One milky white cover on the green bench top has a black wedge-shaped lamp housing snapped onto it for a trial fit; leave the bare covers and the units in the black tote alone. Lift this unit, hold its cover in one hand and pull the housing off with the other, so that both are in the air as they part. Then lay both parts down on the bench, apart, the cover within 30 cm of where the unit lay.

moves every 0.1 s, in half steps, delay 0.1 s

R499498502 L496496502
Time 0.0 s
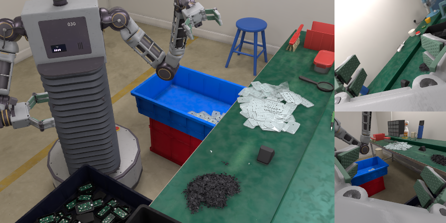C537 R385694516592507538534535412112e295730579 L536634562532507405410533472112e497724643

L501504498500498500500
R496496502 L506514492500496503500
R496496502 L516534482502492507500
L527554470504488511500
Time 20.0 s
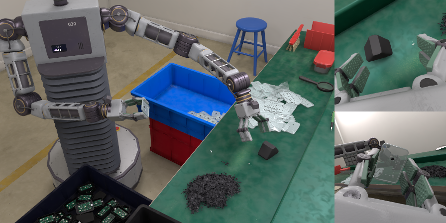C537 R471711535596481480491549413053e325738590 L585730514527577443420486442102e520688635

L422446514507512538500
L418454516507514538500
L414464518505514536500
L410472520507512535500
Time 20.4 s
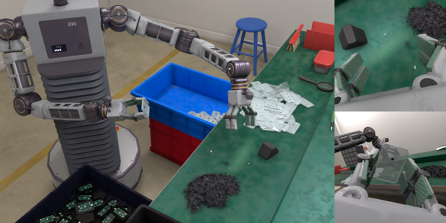C537 R471711535596481480491549413053e325738590 L569720517501584445421467448102e521684637

L410476520508512536500
L410478520507512538500
L409480522507512538500
L409478522505512536500
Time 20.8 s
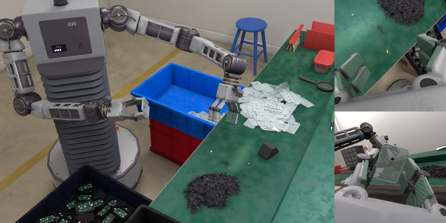C537 R471711535596481480491549413053e325738590 L550716521475583451428450452102e522684640

L409478522505512536500
L409476522507512538500
L409478522507512538500
L410478520505512536500
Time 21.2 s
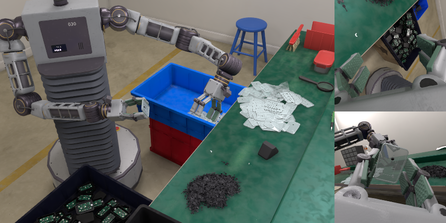C537 R471711535596481480491548413053e325738590 L531712526450576458439435455102e522685642

L409478522505514536500
L409476522507512538500
L409478522507512538500e488530496
L412478522505512536500e486534495
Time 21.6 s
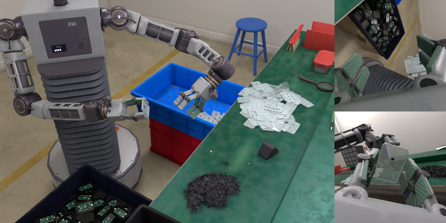C537 R471711535596481480491548413053e325737590 L512708530429562466454423456102e521688644

L412478522507512535500
L415482517505510531500
L420490510504508525500
L430500503502506517500
